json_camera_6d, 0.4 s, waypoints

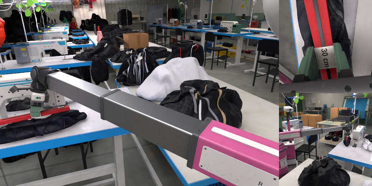R -489 89 972, -26 95 20, -46 -30 84, 30. Camera 523, -3 -93 -36
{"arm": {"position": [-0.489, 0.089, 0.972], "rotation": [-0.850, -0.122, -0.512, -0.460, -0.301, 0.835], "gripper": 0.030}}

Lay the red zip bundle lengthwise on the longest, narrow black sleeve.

{"arm": {"position": [-0.489, 0.099, 0.976], "rotation": [-0.850, -0.123, -0.513, -0.460, -0.302, 0.835], "gripper": 0.000}}
